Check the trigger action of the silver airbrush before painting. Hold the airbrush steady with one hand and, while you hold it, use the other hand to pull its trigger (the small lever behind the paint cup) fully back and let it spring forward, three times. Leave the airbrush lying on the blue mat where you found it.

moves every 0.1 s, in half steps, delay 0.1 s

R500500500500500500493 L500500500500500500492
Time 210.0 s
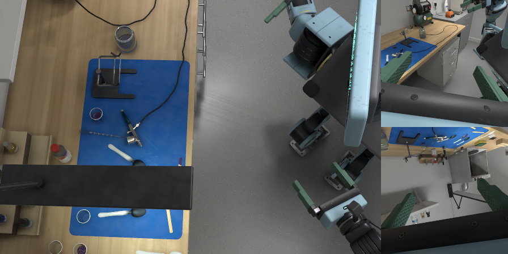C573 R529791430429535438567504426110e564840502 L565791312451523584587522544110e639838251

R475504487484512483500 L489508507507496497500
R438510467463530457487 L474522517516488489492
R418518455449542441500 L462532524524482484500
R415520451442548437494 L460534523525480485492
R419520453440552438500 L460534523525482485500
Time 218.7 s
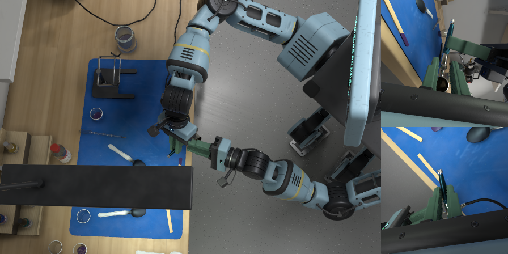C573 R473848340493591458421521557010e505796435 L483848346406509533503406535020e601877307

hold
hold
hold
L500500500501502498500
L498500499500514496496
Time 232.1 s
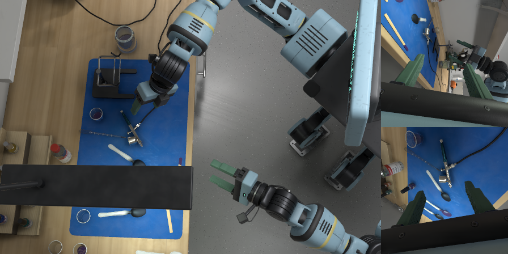C573 R450832367459588477576547544070e516782444 L501830322413514548504406534070e616844264

hold
hold
hold
hold
hold
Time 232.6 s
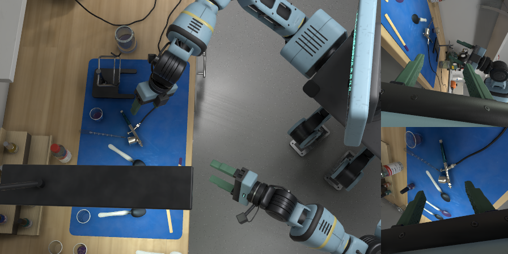C573 R450832367459588477577547544070e516782444 L501830322413514548504406534070e616844264

hold
hold
hold
hold
hold
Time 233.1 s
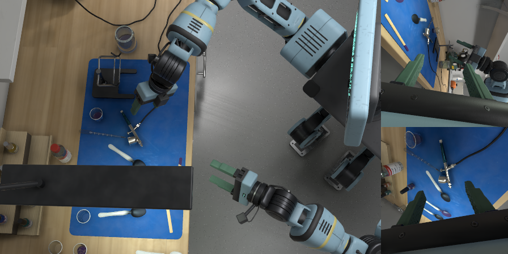C573 R450832367459588477577547544070e516782444 L501830322413514548504406534070e616844264

hold
hold
hold
hold
hold
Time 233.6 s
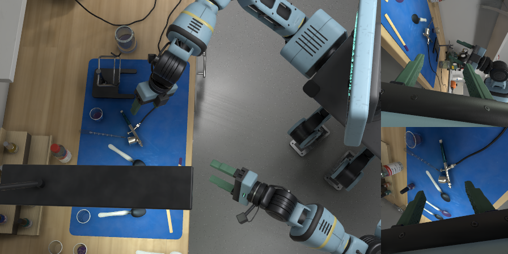C573 R450832367459588477577547544070e516782444 L501830322413514548504406534070e616844264

done
